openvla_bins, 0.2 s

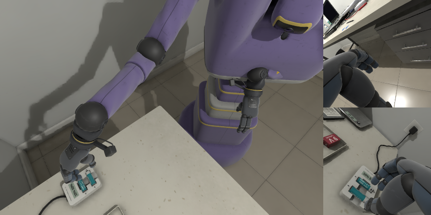R -229 183 521, 2 57 82, -79 51 -34, 30, tips 17 17 106, 26 63 107, 7 63 107. L 331 50 747, 2 57 82, 11 -82 56, 83, tips 17 11 104, 26 -92 107, 7 -92 107. Camera 1360, -2 -57 -82

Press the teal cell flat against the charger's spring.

135 108 112 128 128 128 152 128 128 128 128 128 128 128 132 127 128 128 128 128 128 128 255 128 128 128 128 128 128 128 128 128
